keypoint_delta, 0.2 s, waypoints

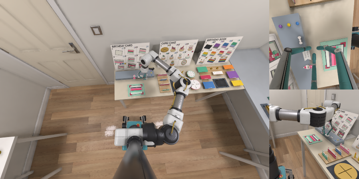R 96 908 493, 1 100 -5, -57 -4 -82, 23, tips 0 -19 199, 15 9 199, -16 9 199. Base. Camera 985, 0 93 36, 100 0 0

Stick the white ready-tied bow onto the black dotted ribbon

R524499540492499510507502512t500500500i501501500m500500501 B500500500
